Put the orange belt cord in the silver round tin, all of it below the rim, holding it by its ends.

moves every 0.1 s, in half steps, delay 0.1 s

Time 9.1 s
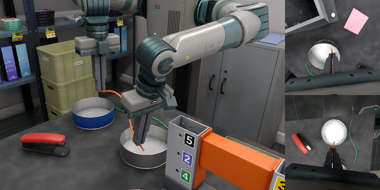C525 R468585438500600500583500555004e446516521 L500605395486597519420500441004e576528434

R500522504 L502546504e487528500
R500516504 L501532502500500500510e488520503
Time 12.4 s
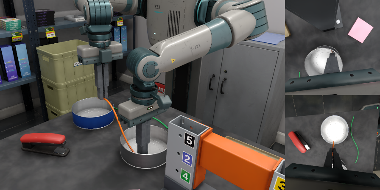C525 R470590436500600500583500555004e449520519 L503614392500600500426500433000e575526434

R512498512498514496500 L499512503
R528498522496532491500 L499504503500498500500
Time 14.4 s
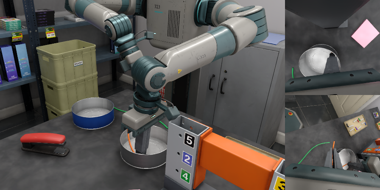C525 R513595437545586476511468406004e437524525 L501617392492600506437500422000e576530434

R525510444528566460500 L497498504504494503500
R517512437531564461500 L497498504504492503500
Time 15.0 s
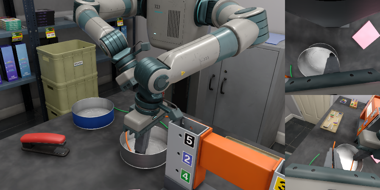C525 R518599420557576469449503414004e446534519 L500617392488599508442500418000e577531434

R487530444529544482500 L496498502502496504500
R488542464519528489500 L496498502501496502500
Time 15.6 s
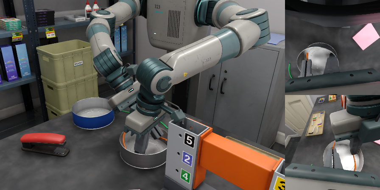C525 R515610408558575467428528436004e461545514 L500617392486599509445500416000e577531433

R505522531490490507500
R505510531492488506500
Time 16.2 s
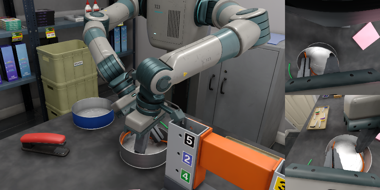C525 R516615413557575467432521430004e454547516 L500617392486599509445500417000e578531433

hold
R500498504500500500510
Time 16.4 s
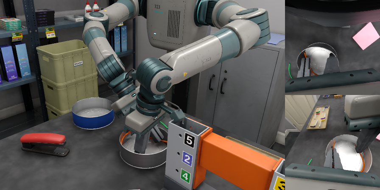C525 R516615413558575467432521429004e454547516 L500617392486599509445500417000e578531433

hold
hold
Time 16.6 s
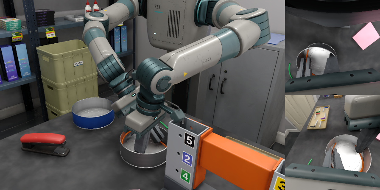C525 R516615413558575467432521429013e454547516 L500617392486599509445500417000e578531433

R503496505
L500494500
L500488500
L501476502
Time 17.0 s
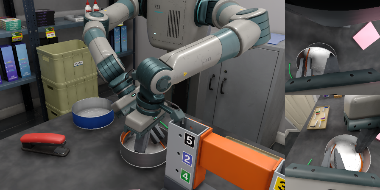C525 R516615413558575467432521429013e454547516 L500617392486599509445500417000e578531433

L499460503
L503446505500498500500e499472503
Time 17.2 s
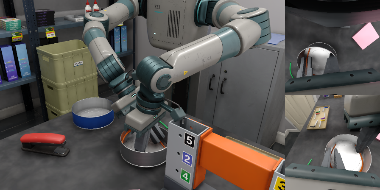C525 R516615413558575467432521429013e454547516 L500615392486599509445500416000e578531433

L507436510500496500500
L520438519500482496500
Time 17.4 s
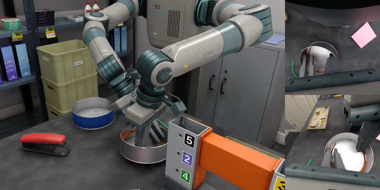C525 R516615413558575467432521429013e454547516 L500611393486599509445500416000e579528434

L538450533501464488500
L555472543501446479500
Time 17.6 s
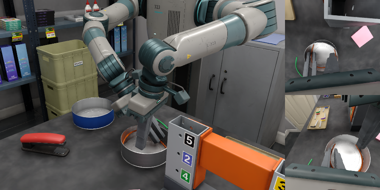C525 R516615413558575467432521429014e454547516 L502606394487599508451501413000e581524434

L568486550502434475500
L570498551502430475500e534466506
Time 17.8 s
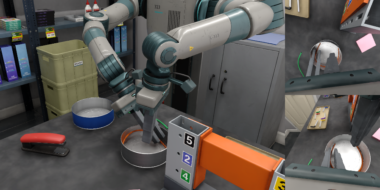C525 R516615414558575467432521429014e454547516 L507604398492599507467504406000e585521434

L567508548502434477500
L551522538503448483500
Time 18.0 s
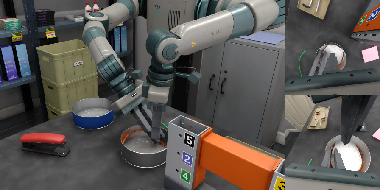C525 R516615414558575467432521429014e454547516 L514604402498600506489505401000e589518435

L533542524501468488500
L517552512
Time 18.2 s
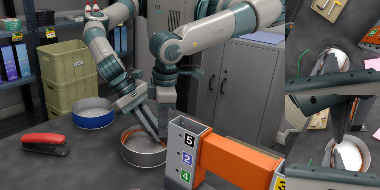C525 R516615414558575467432521429014e454547516 L518606405502600506505506400000e591516435

L510550507501496497500
L504538505
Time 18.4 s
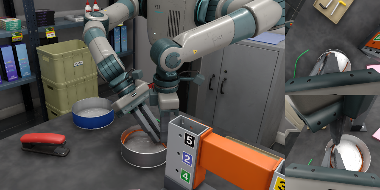C525 R516615414558575467432521429014e454547516 L519611406503600506508506401000e592518435

L504528503
L504520503
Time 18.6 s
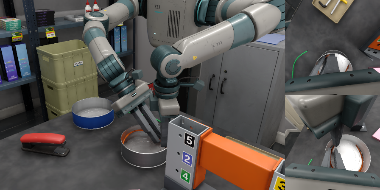C525 R516615414558575467432521429014e454547516 L520615406504600507508507401000e592520434

L504514503
R499496503 L502508504
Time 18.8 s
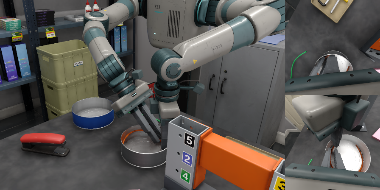C525 R516615414558575467432521429014e454547516 L520617406504600507508507401000e591521434

R499494503
R499488503
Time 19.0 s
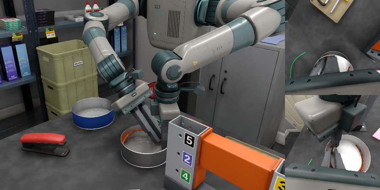C525 R516615413558575467432521429014e454547516 L520618406504600507508507401000e592522434

R500482504
R502478504 L501498502
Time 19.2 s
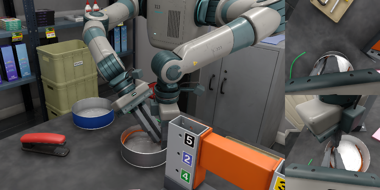C525 R516614413558575467432521429014e454546516 L520618406504600507508507401000e592522434

R502478504
R502480504
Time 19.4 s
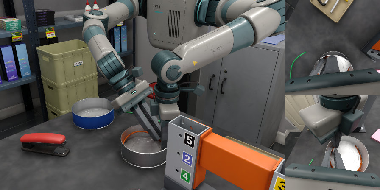C525 R516612413558575467432521430014e454545516 L520618406504600507508507401000e592522434

R500484504
R499488503
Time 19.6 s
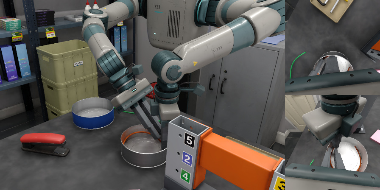C525 R516611413557575467432521430014e453544516 L520618406504600507508507401000e592522434

hold
hold
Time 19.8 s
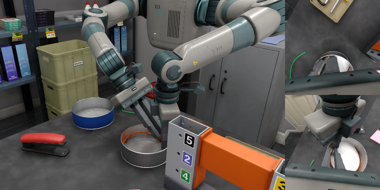C525 R516610413558575467432521429014e453543516 L520618406504600507508507401000e592522434

hold
R499486507
R495474509
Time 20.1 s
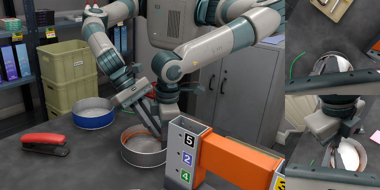C525 R516610413558575467432521429014e453543516 L520618406504600507508507401000e592522434

R488456512
R485446516 L500496504
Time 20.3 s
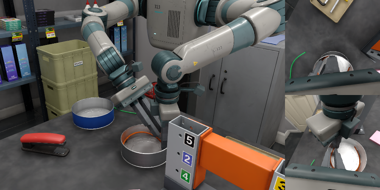C525 R516608414558575467432521429014e452542517 L520618406504600507508507401000e592522434

R481442520 L500494504
R481446526 L499490503
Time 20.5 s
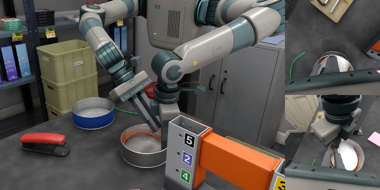C525 R515604415557575467432521430014e450539517 L520618406504600507508507401000e592522434

R479448530 L499482503
R480450533 L499472503
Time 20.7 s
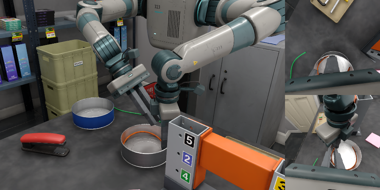C525 R513599416557575467432521430014e447535519 L520617406504600507508507401000e592522434

R478452537 L497456504e497478504
R477452541 L496438502
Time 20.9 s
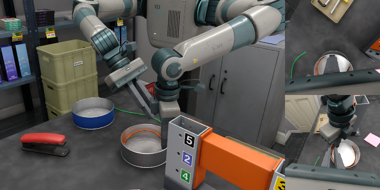C525 R511595419557575467432521430014e443531521 L520615406504600507508507401000e592521434

R476452544 L497422499
R475452547 L504414494
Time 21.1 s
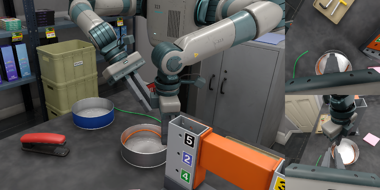C525 R509591422557575467432521430014e439528523 L520611406503600507508507401000e592518435

R474452548 L514406482
R471452547500500500516 L523404474500500500530
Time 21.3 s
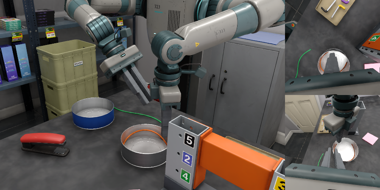C525 R507587426557575467432521430014e435524526 L520603406503600507508507401000e593515435

R475460540 L524416476e506468508
R479468532 L522436481
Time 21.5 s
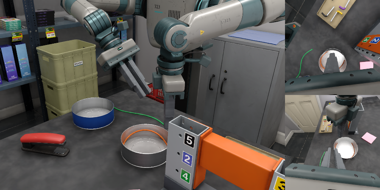C525 R504583430557575467432521430028e430520530 L522595403503600507508507401006e595512436

R489482518 L513462490
hold
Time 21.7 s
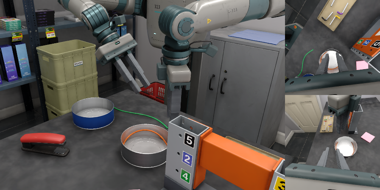C525 R502580433557575466432521430030e428518532 L524588401503600507508507401030e596509437

hold
hold
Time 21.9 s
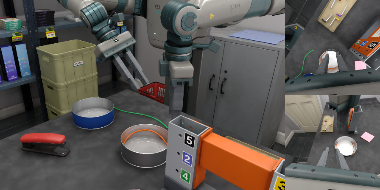C525 R502579434557575467432521430030e427517533 L525587400503600507508507401030e596508437

R500498504 L500496504
hold
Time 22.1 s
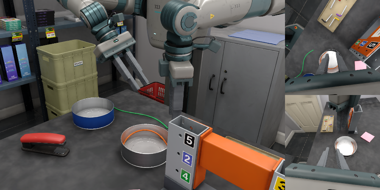C525 R502579434557575467432521430030e427517533 L525587400503600507508507401030e596508437

hold
hold
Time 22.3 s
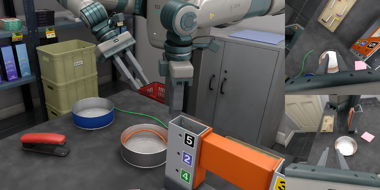C525 R502579434557575467432521430030e427517533 L525587400503600507508507401030e596508437

hold
hold
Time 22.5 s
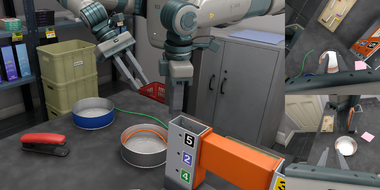C525 R502579434557575467432521430030e427517533 L525586400503600507508507401030e596508437

hold
hold
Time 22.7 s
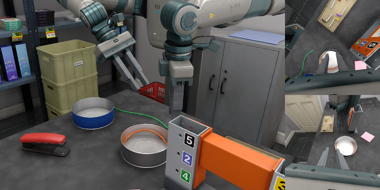C525 R502579434557575467432521430030e427517533 L525587400503600507508507401030e596508437

hold
hold
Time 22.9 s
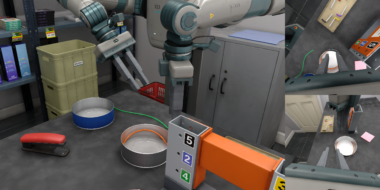C525 R502579434557575467432521430030e427517533 L525587400503600507508507401030e596508437

hold
hold
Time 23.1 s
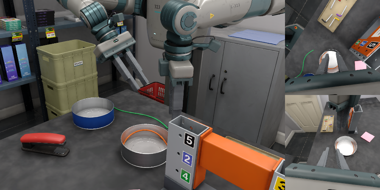C525 R502579434557575467432521430030e427517533 L525587400503600507508507401030e596508437

done
